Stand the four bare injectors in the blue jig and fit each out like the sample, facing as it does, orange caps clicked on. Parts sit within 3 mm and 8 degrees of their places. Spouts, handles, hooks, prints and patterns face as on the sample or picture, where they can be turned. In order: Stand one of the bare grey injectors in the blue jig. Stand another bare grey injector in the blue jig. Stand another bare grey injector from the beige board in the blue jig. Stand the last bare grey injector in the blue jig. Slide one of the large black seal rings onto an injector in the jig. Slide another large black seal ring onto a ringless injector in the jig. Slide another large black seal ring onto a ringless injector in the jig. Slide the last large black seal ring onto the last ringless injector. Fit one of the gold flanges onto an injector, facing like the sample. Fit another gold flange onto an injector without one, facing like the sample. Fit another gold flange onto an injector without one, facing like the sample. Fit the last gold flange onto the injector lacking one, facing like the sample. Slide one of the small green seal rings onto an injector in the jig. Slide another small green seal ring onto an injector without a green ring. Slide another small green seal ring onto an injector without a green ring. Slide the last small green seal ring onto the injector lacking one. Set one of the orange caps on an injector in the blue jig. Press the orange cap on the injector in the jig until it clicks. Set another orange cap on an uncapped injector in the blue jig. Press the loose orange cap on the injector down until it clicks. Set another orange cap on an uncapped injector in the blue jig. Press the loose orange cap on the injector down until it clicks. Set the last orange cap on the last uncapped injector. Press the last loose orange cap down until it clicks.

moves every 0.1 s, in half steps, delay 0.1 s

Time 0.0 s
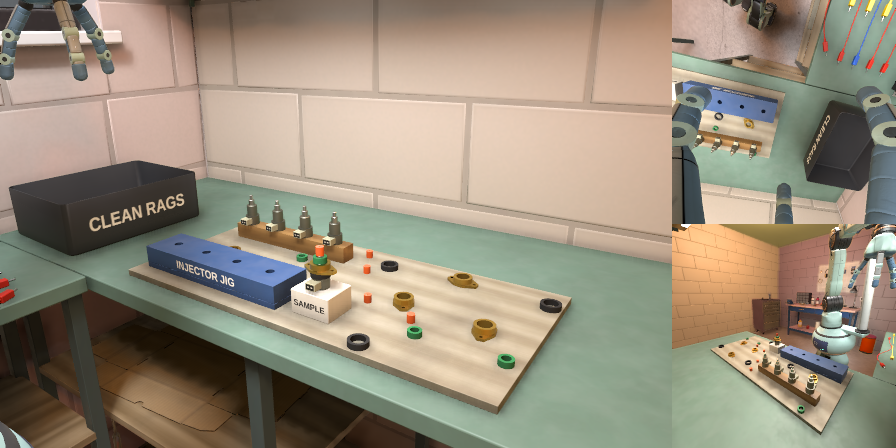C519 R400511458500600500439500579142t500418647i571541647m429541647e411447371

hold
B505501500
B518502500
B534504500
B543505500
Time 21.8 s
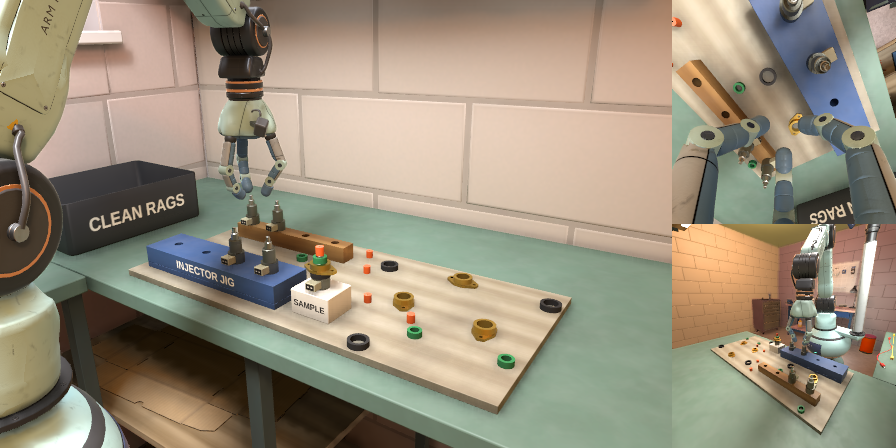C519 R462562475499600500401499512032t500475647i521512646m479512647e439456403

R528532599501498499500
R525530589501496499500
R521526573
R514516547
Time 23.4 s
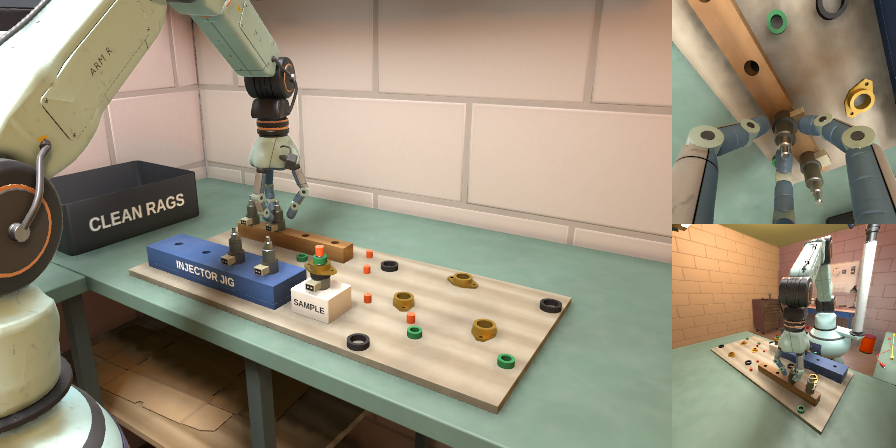C519 R470582502500600500400500508032t500475647i521512646m479512647e447478429

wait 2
Rt500502500i499500500m501500500
Rt500506500i496498500m504498500
hold
Rt500506500i496498500m504498500
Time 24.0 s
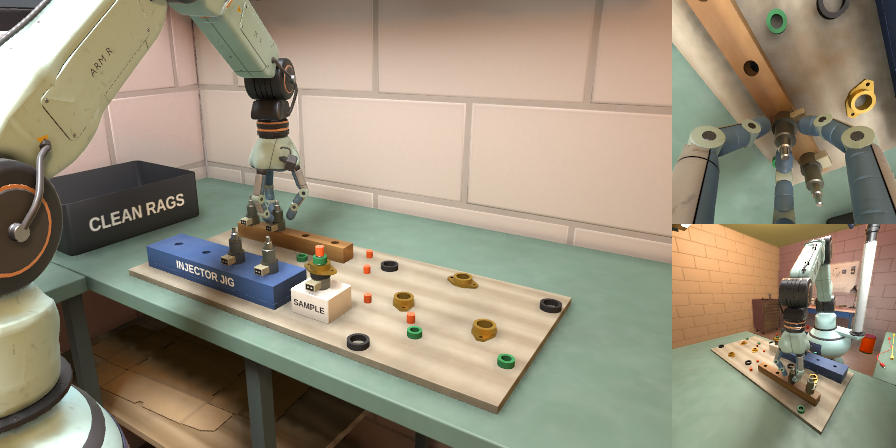C519 R470583502500600500400500508029t500478647i520512646m480511647e447478429

Rt500506500i496498500m504497500
Rt500506500i496498500m504498500
Rt500501500i496498500m504497500
Ri501500500m505497500
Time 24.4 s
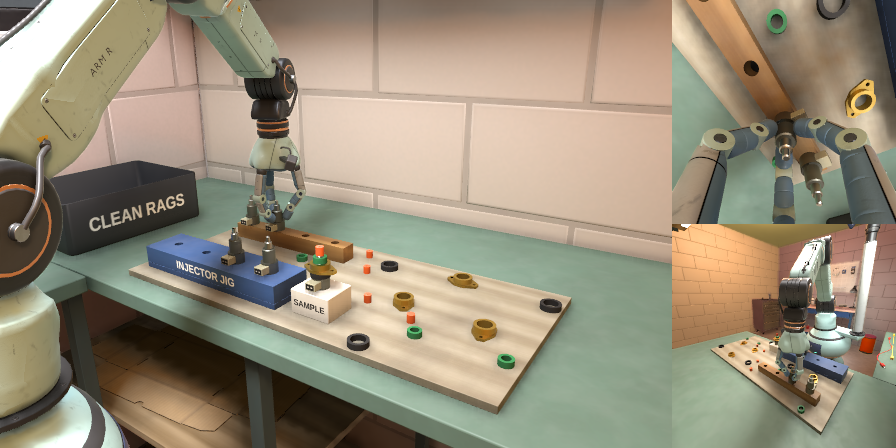C519 R470582502500600500400500508019t500484647i516510647m485509647e447478429

Rt500505498i497497498m503498498
Rt500509496i492495496m506497496
Rt500507497i493497497m503499497
R500486500m504498498
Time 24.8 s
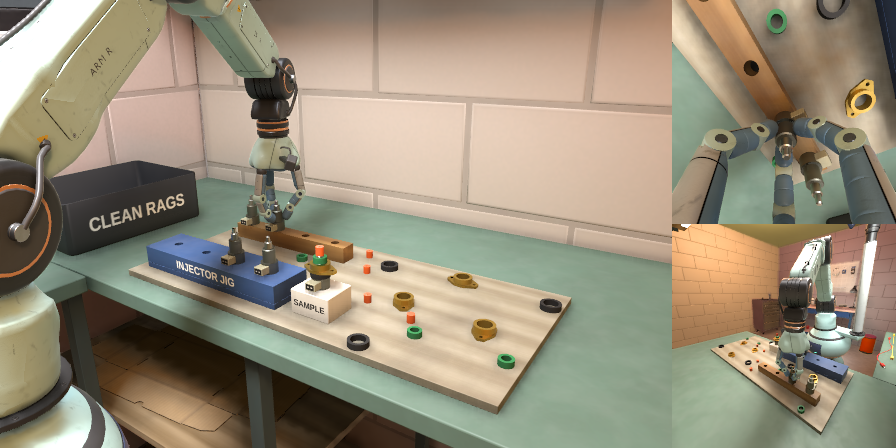C519 R470582502500600500400500508017t500485647i516509647m487508647e447478429

R500464500t500505498i494496497m504497498
R499438499
R499418496
R491424487i494495497m506497497
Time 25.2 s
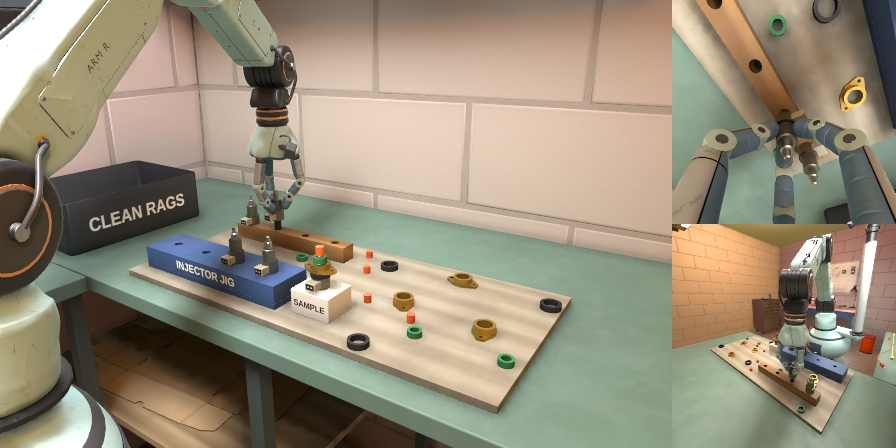C519 R470575502500600500400500508016t500486647i515510647m486508646e446475426

R478448474t500506498
R464476455500498500500i493494497m507496497
R449500436500496500500t500506497i493494496
R441512427499496501500
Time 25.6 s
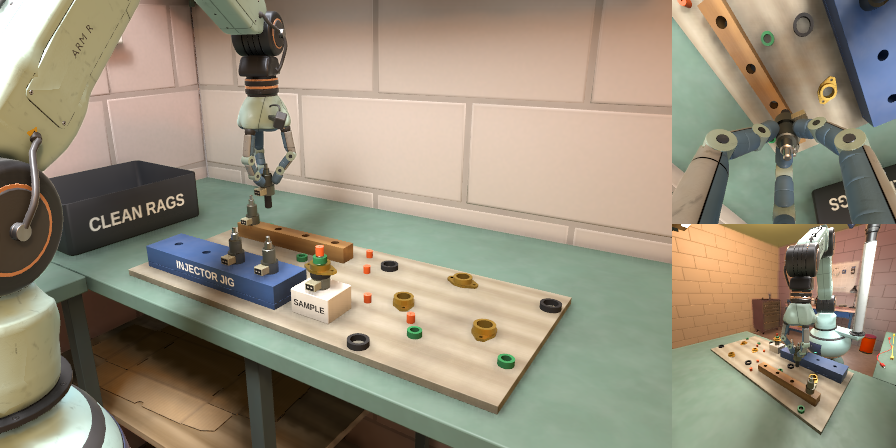C519 R465563496500600500400500508016t500486647i516510647m486508646e442466418

R439516425499496501500
R438516424500496500500
R441516424500496500500
R449514433499496501500
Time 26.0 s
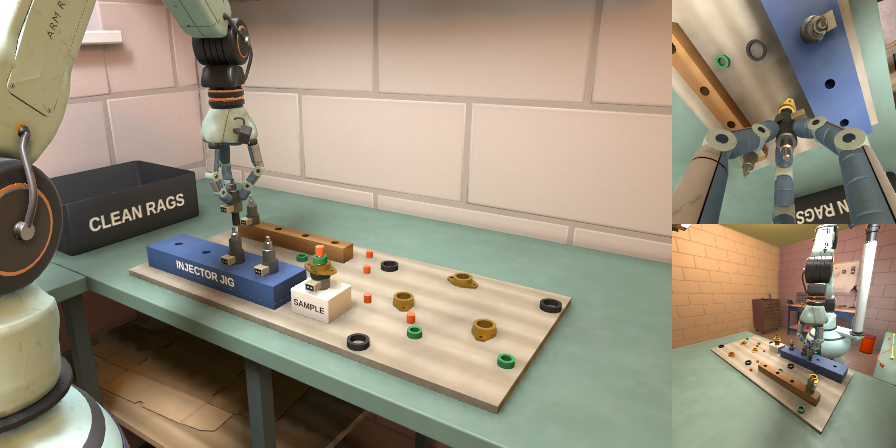C519 R452566479500600501400500505016t500486647i516509647m487508646e437457407

R458512446
R473508468499498501500
R488502487
hold
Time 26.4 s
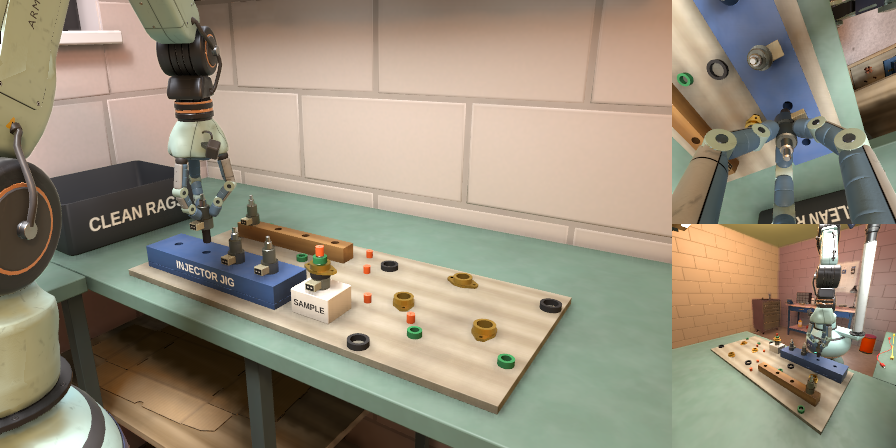C519 R443569468500600501400500503016t500486647i516509647m487508646e433452399

hold
hold
R501502499
R501508499500502500500
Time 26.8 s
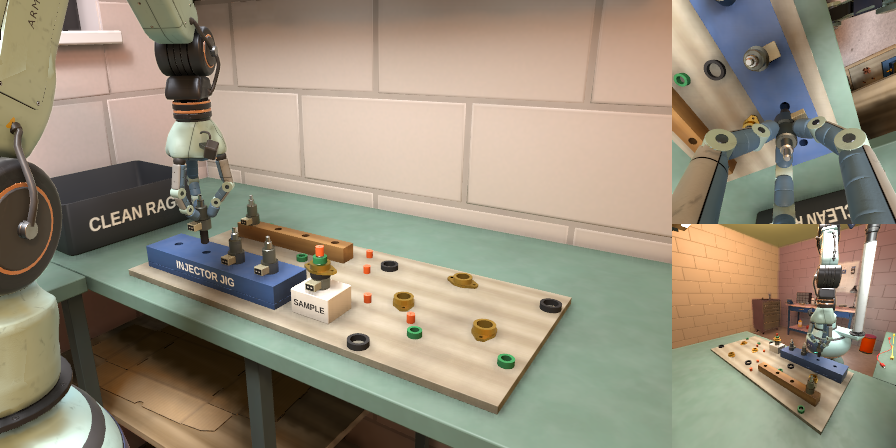C519 R442569467500600500400500502016t500486647i516509647m487508646e433452399

R500510500
R500510500500502500500
R501512499
R501512499
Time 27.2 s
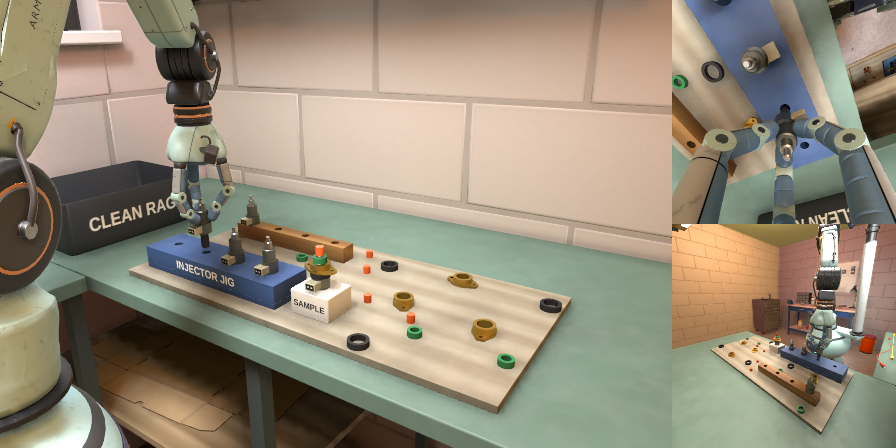C519 R443571467500600500400500504016t500486647i516509647m487508646e434453400

R500510500
R500510500
R500510500
R500510500
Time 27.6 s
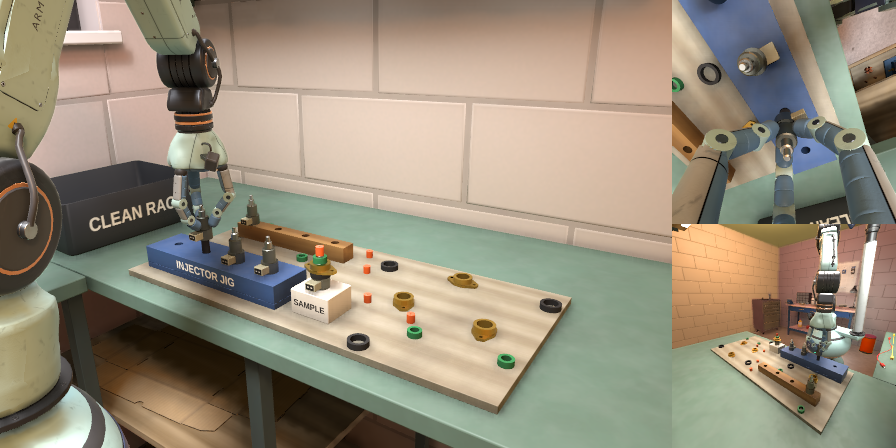C519 R443573467500600500400500504016t500486647i516509647m487508646e434454401

R500510500
R500510500i492496497
R500510500
R500512500
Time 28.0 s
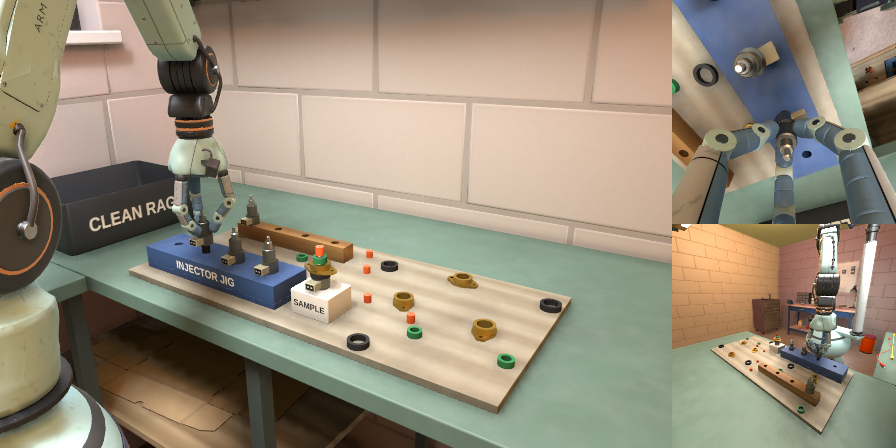C519 R443576467500600500400500504016t500486647i516509647m487508646e434454403

R500512500
R500510500
R500510500
R500510500
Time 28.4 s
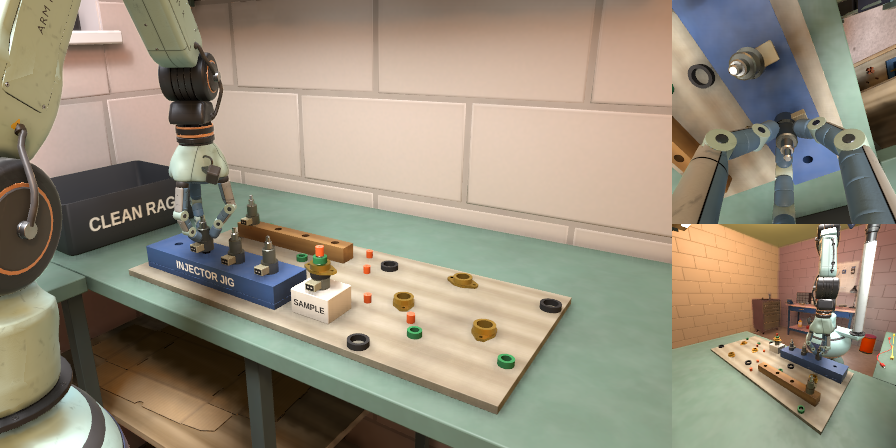C519 R443578467500600500400500504016t500486647i515510647m486508646e435455404

R500510500t500506498i492494496
R500510500
R500498500
hold
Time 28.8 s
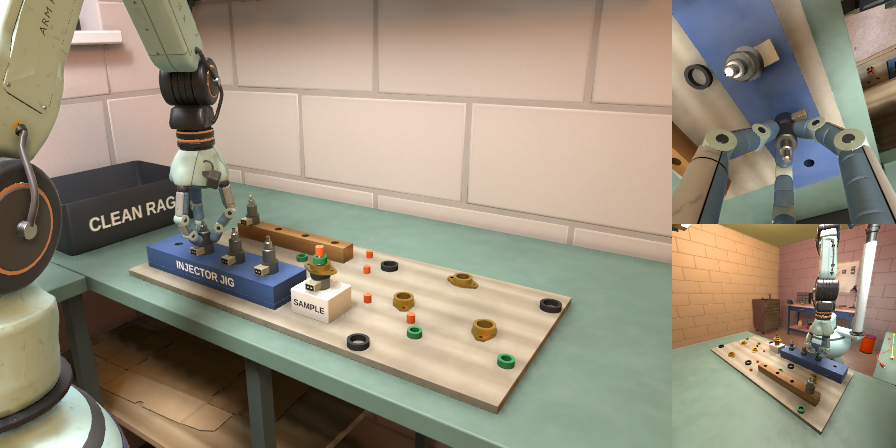C519 R443580467500600500400500504015t500486647i515509646m486508646e435456406

hold
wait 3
Rt500504498i495496497m505497497
Rt500501499i498499499m501499499
Rt500499500i501501500m499501500
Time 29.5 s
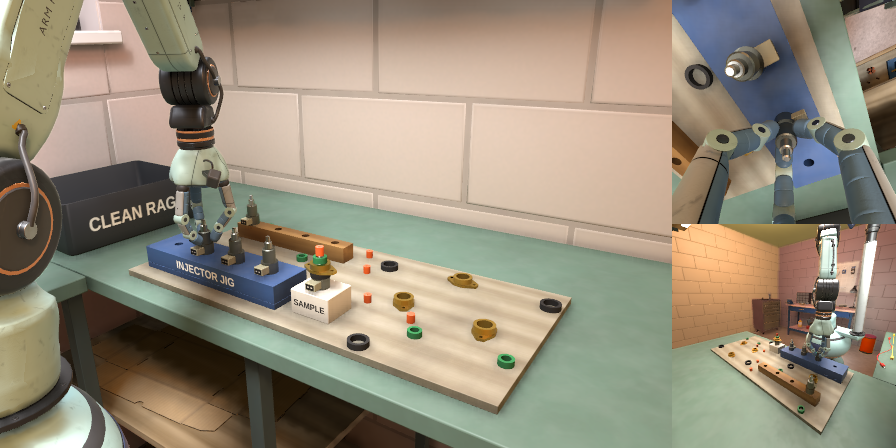C519 R443580467500600500400500504016t500486647i515509647m486508646e435456405

Rt500497500i503502500m497502500
Rt500494500i505502500m496503500
Rt500490500i507504500m493504500
Rt500493500i503501500m495503500
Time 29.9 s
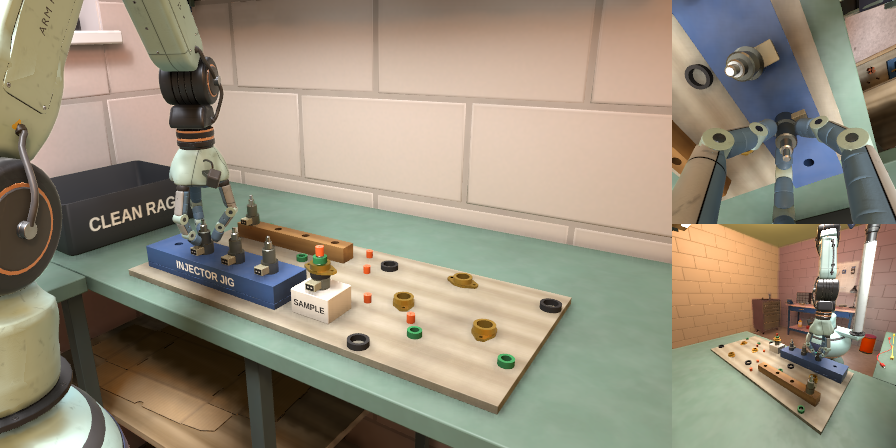C519 R443580467500600500400500504022t500482647i518511647m484509646e435456405

hold
R500496500
R500472500
R501448501
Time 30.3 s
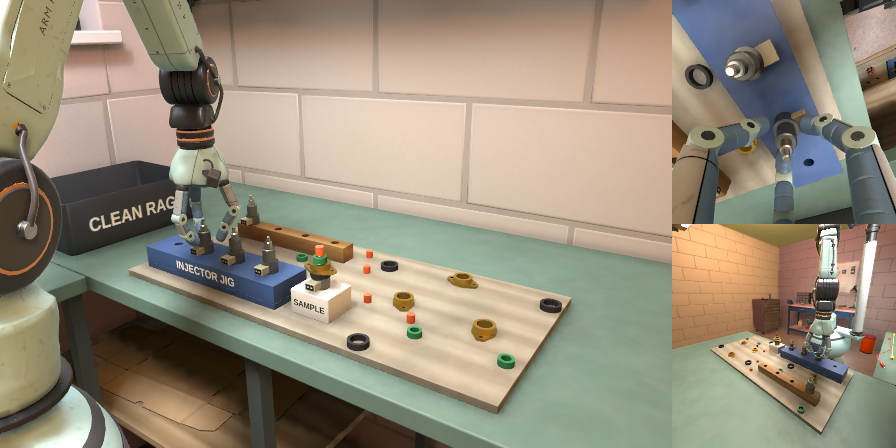C519 R443580467500600500400500504033t500475647i521512647m479512646e435456405

R505436514
R510442534500502500500
R519472564
R526498590499502501500
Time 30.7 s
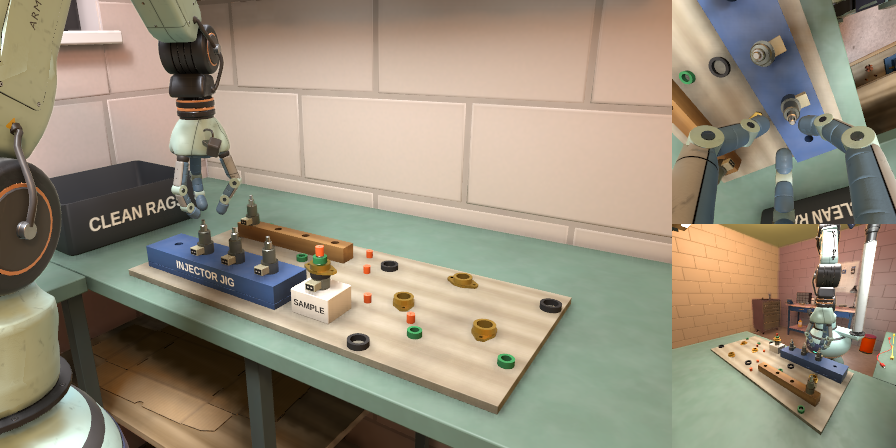C519 R444568469500600501400500504033t500475647i521512647m479512646e434453400

R530510603500504500500
R531514605501504499500
R531514605501504499500
R530512600500504500500
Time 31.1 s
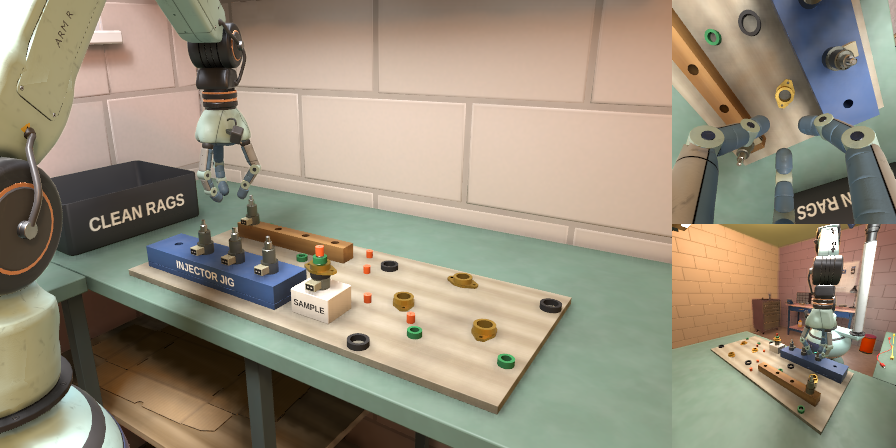C519 R450568492500600500400500507033t500475647i521512647m479512646e437463417

R526512585
R520510566501502499500
R510504534
hold
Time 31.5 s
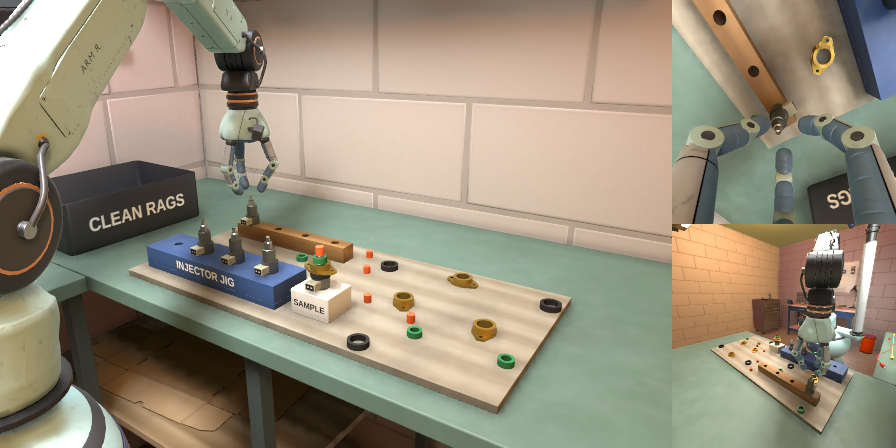C519 R456571511500600499400500509033t500475647i521512647m479512646e439477431

hold
hold
R500522500
R500540500
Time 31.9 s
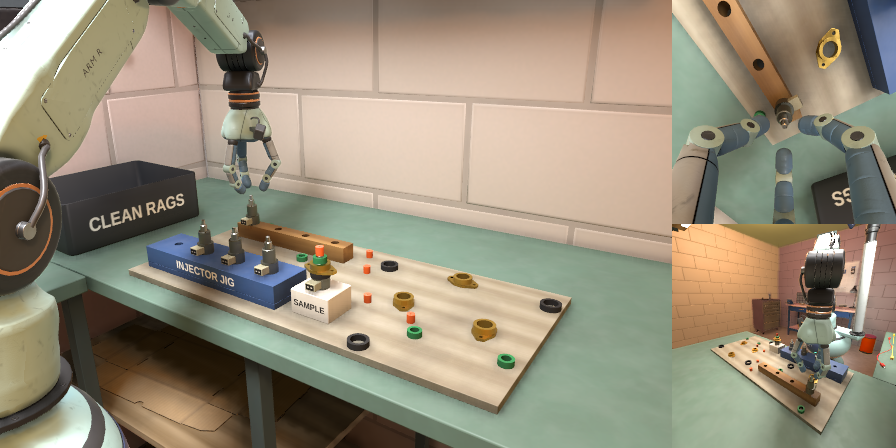C519 R456571512500600500400500509033t500475647i521512647m479512646e439478432

R500546500
R499540499
R500530500
R500520500
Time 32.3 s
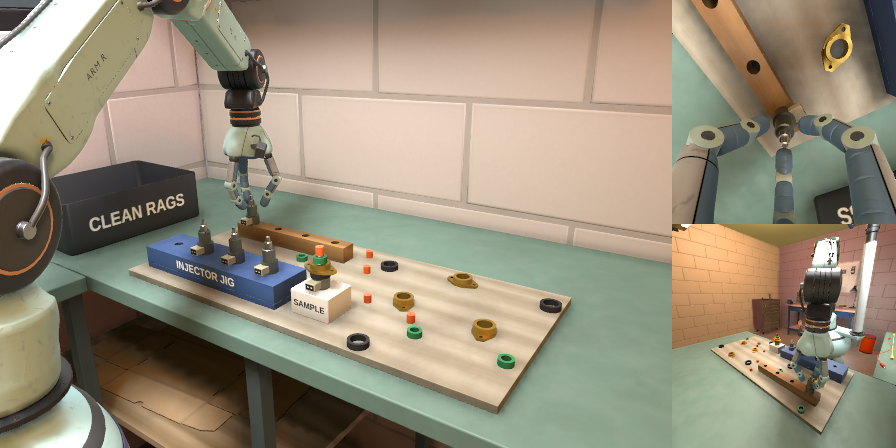C519 R456580512500600500400500509033t500475647i521512647m479512646e440481434

hold
R500502500
hold
hold
Rt500506499i496497500m504498500
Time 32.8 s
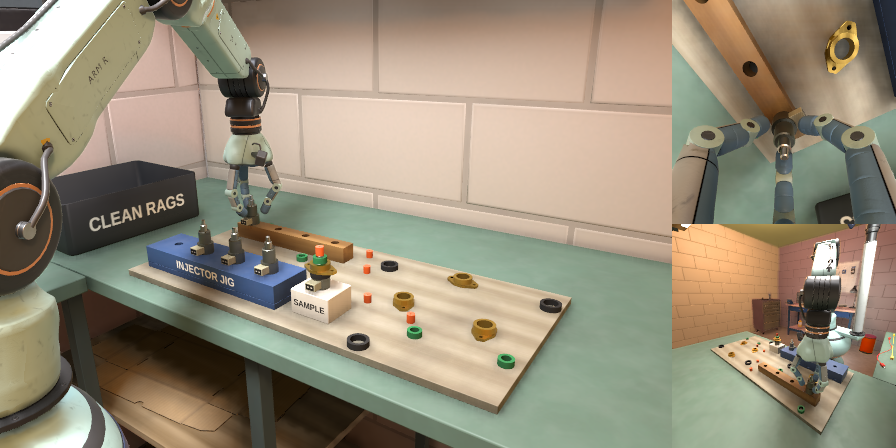C519 R456582512500600500400500509033t500475647i521512647m479512646e440482435

hold
Rt500506500i495497500m504498500
Rt500505500i495498500m504497500
Rt500505500i495498500m504497500
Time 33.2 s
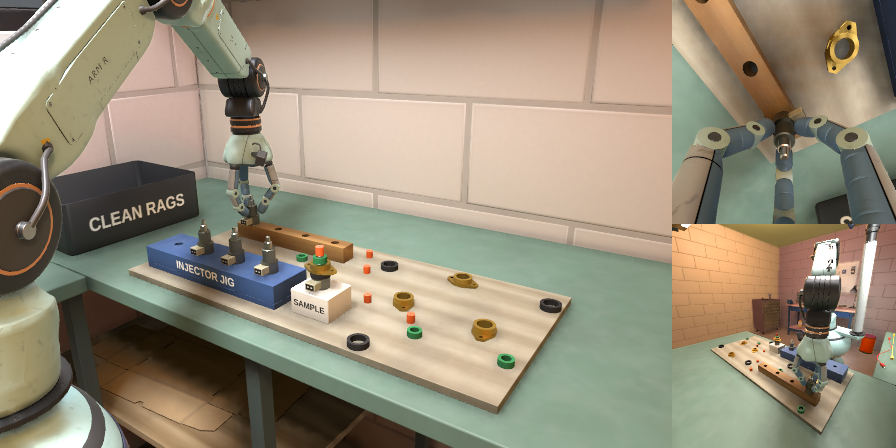C519 R456582512500600500400500509022t500482647i517509647m482510647e440482434

Rt500505500i495497500m504497500
Rt500499500i500499500m505498500
Rt500502499i496497498m502499499
Rt500506497i492495496m506497497
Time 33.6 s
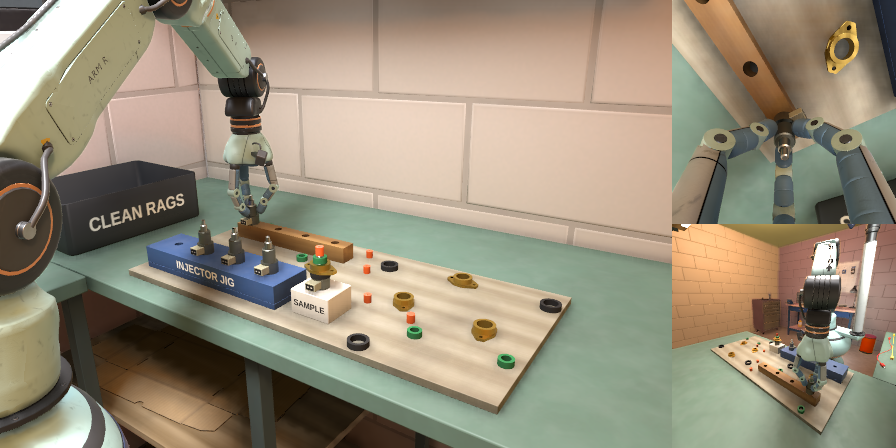C519 R456582512500600500400500509018t500483647i515509648m486508647e440482434

Ri493496496m504498497
R500488500t500505498i494497497
R500466500
R499440499
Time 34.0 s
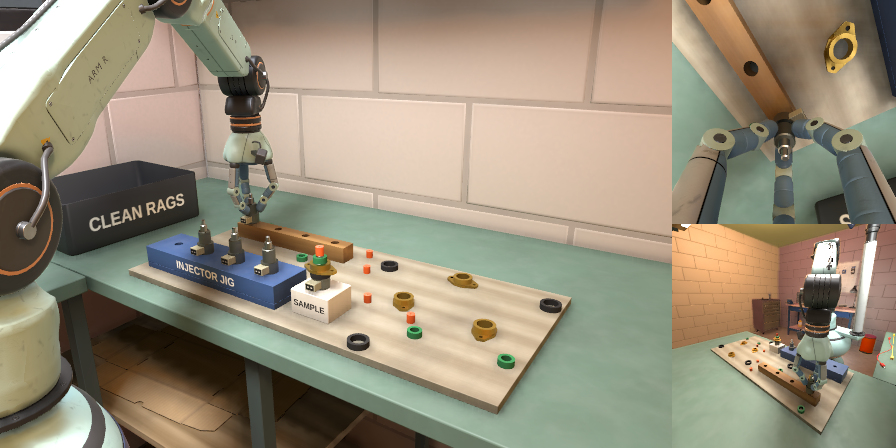C519 R456580512500600500400500509016t500484647i514509647m485508646e440482434

R499420499
R491422490
R480444475t500505498i493495497m506497498
R465474456t500506497i493495496m506496497
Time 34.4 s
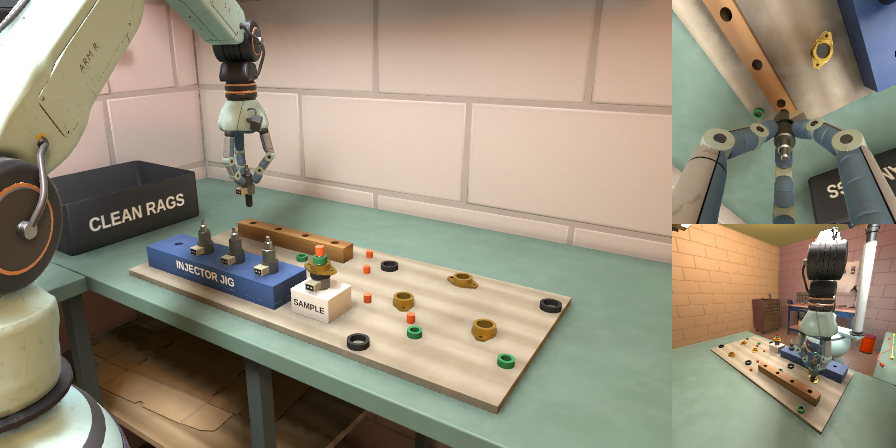C519 R454565510500600500400500509016t500485647i514509647m485508646e439475430

R449498438500502500500m507496497
R441512430i492495496
R438514427
R438516427
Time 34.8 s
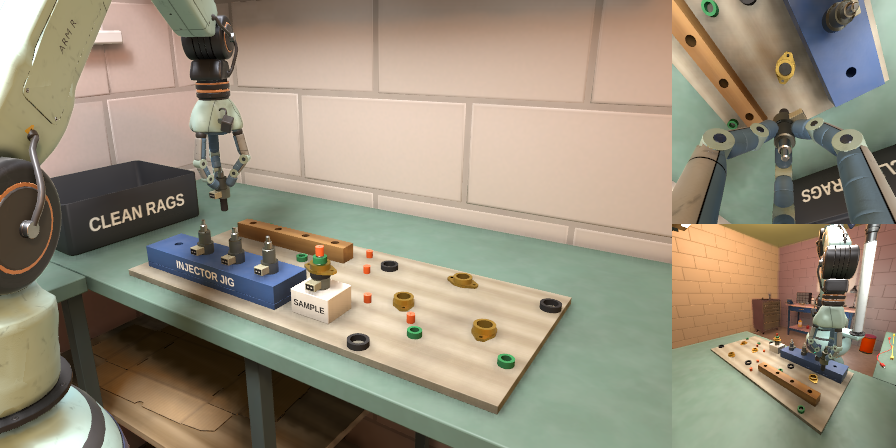C519 R443565496500600500401500510016t500485646i514509647m486508646e434465420

R437518425
R443514433499502501500
R453510446
R470508465
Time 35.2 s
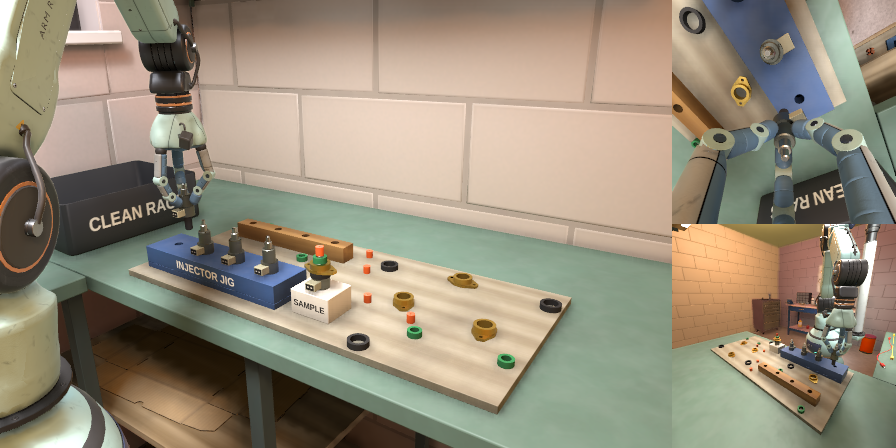C519 R431568483500600500401500511016t500485646i514509647m486508646e430457409

hold
R499500499
hold
hold
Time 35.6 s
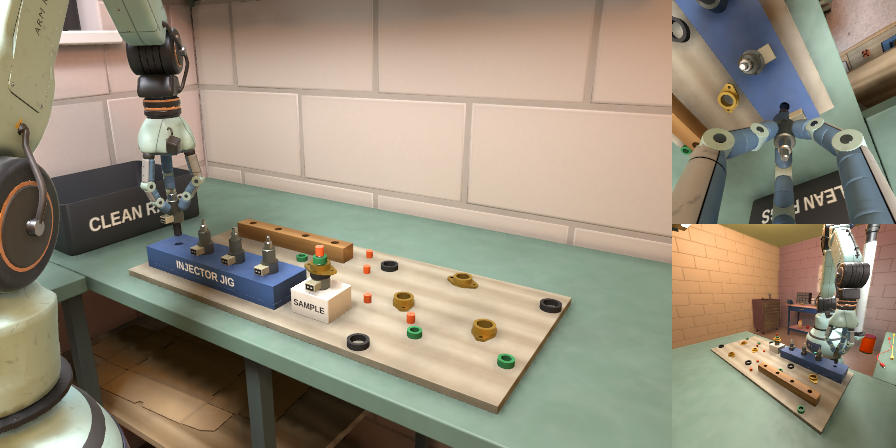C519 R427569478500600500401500511016t500485646i514509647m486508646e429455407

R500502500
R501506499500498500500
R501510499500496500500
R499510499500494500500i493494497
R499510499
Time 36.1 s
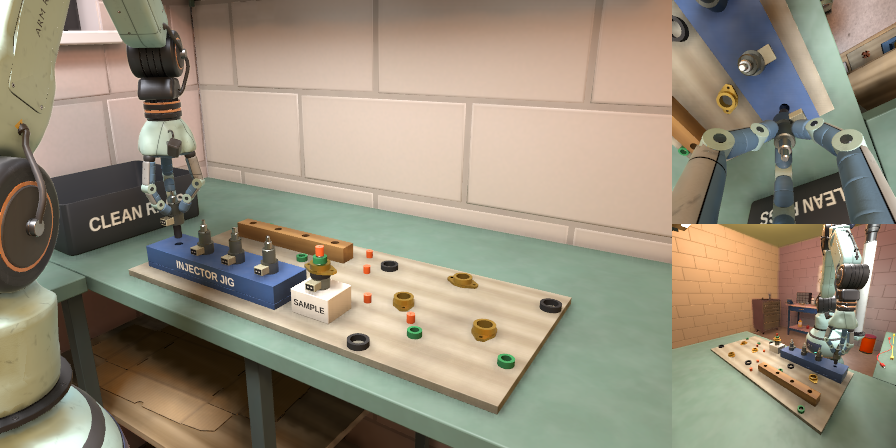C519 R427570478500600500400500509016t500485646i514509647m486508646e429456407

R500510500
R500512500
R500512500
R500510500
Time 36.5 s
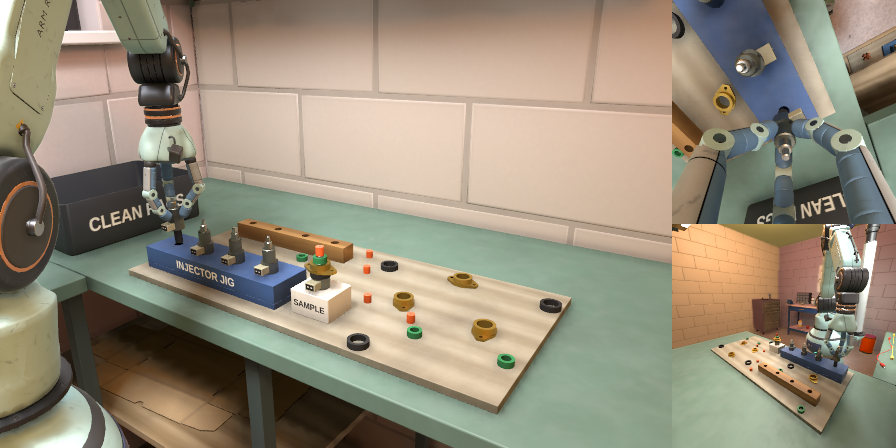C519 R427573478500600500400500508016t500485646i514508647m486508646e429457409

R500498500
R500498500
hold
hold
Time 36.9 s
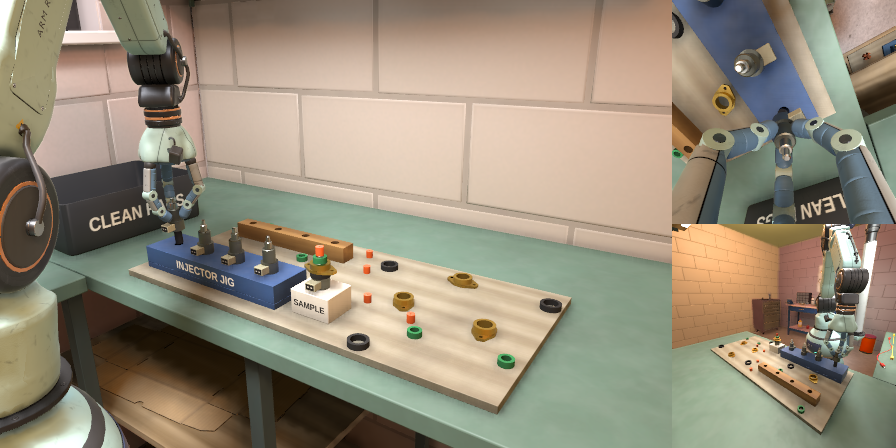C519 R427573478500600500400500508016t500485646i514508647m486508646e429457409

hold
hold
R500496500t500505498i492494495
R500492500
hold
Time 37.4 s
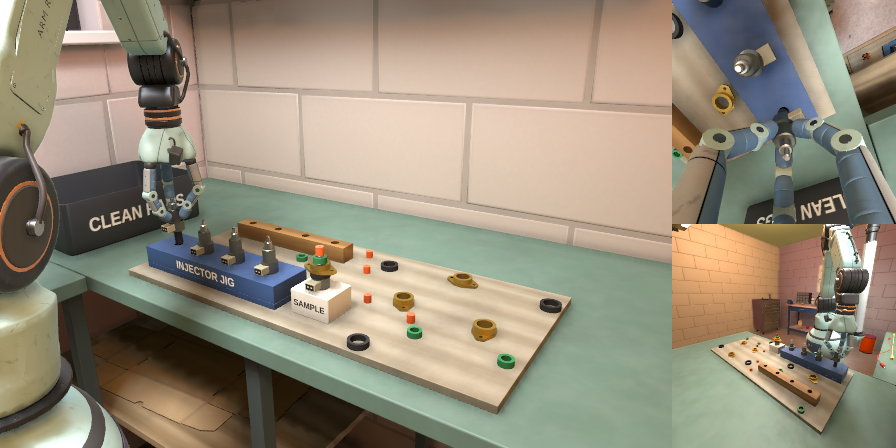C519 R427573478500600500400500508016t500485646i514508647m486508646e429457409

R500496500
hold
hold
R500500500
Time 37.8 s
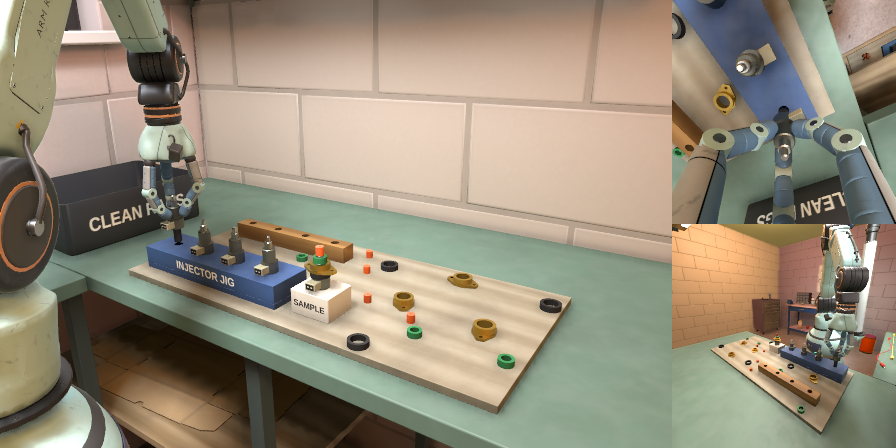C519 R427572478500600500400500508016t500484647i514508647m486508646e429456408

R500504500
R501510499500502500500
R501512499
R500510500
R500510500
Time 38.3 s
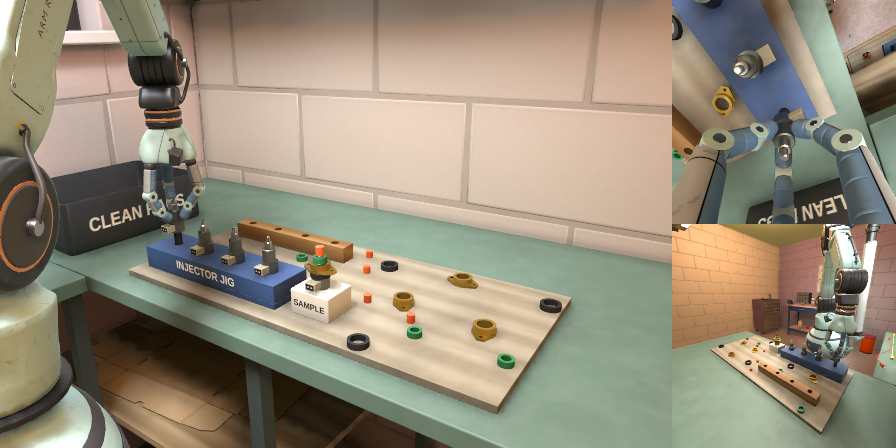C519 R427574478500600500400500509016t500484647i514508647m486508646e429457409

R500510500
R500510500
R500510500
R500512500
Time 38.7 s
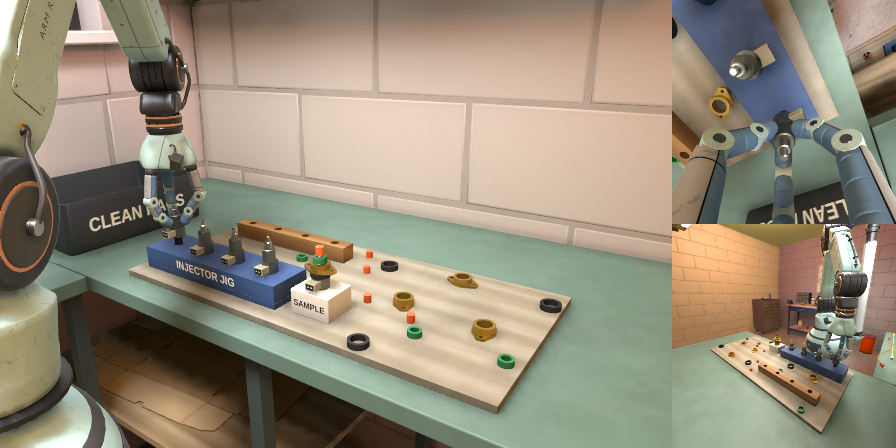C519 R427576478500600500400500509016t500484647i514508647m486508646e429458410

R500512500
R500510500
R500510500
R500510500
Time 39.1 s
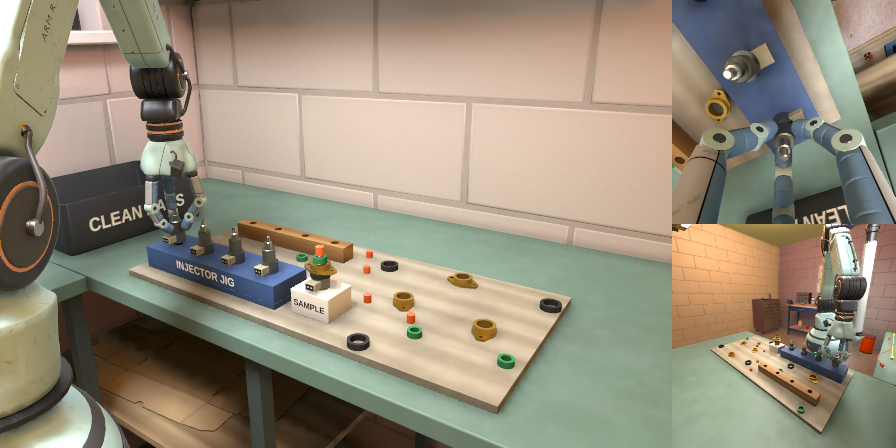C519 R427578478500600500400500509016t500484647i514508647m486508646e429458412

R500510500
R500510500
R500498500
Ri493496497
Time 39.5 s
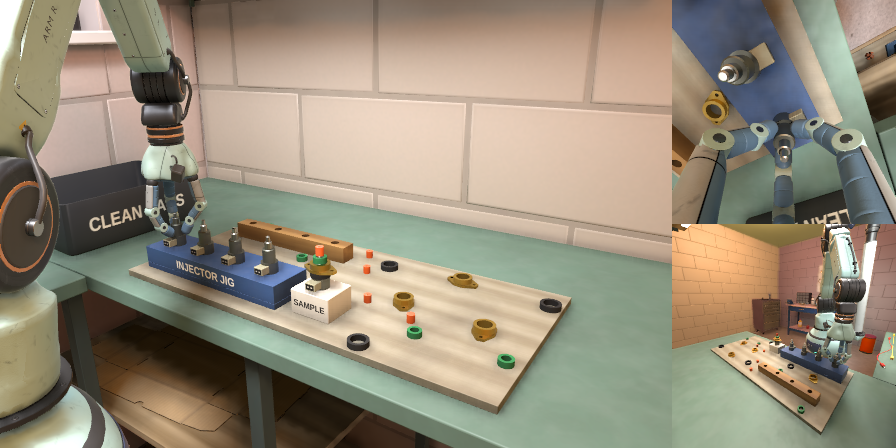C519 R427580478500600500400500509015t500485646i514508646m486507646e429459413

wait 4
Rt500503499i496497498m504498498
Rt500501500i499500500m501500500
Rt500498500i502501500m498501500
Rt500496500i503502500m497502500
Rt500490500i508504500m492505500
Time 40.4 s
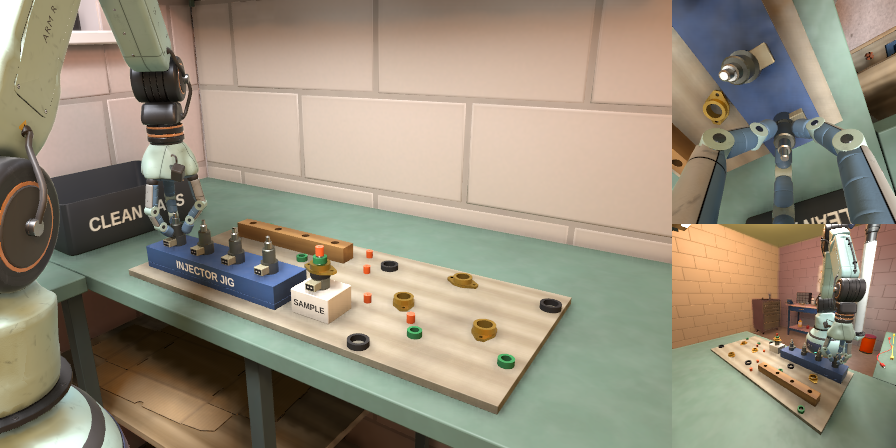C519 R427580478500600500400500509018t500483647i515509647m485508647e429459412

Rt500489500i509505500m491505500
Rt500493500m494504500
Ri503502500
Rm499501500
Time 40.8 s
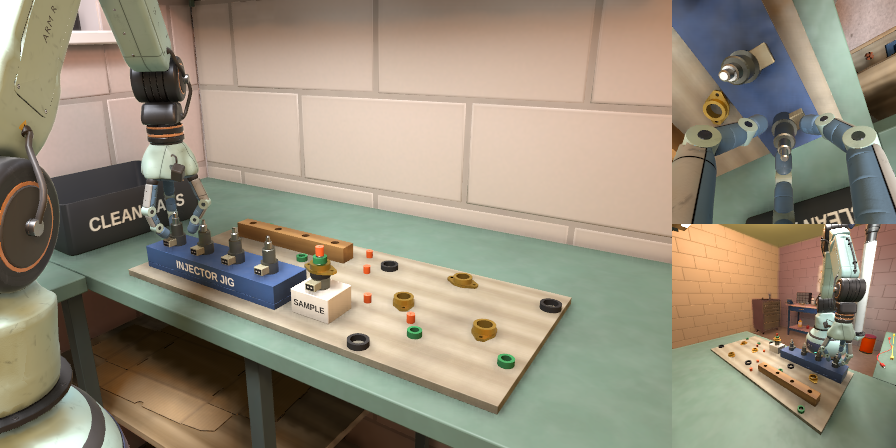C519 R427580478500600500400500509038t500473647i523514647m477513647e429459412

hold
R501492499500502500500
R506472497500506500500
R516456496500512500500
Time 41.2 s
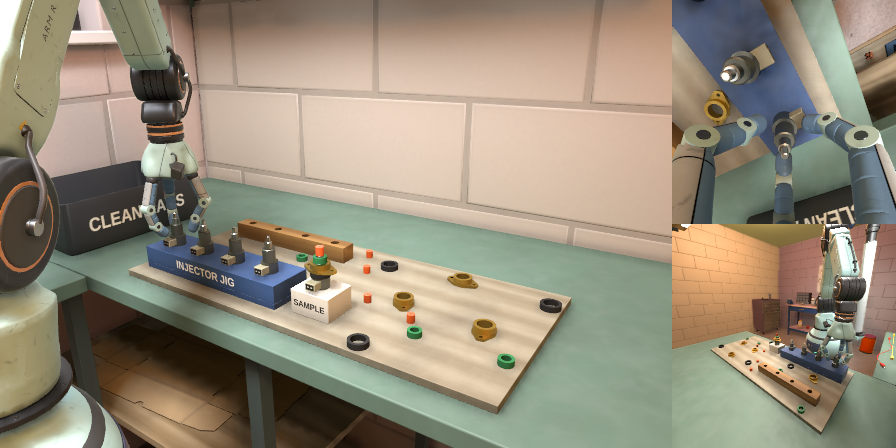C519 R428579478500600500400500509039t500472647i524514647m476514647e429459412

R531456496500520500500
R543466493500528500500
R549478491500532500500
R549486491500532500500
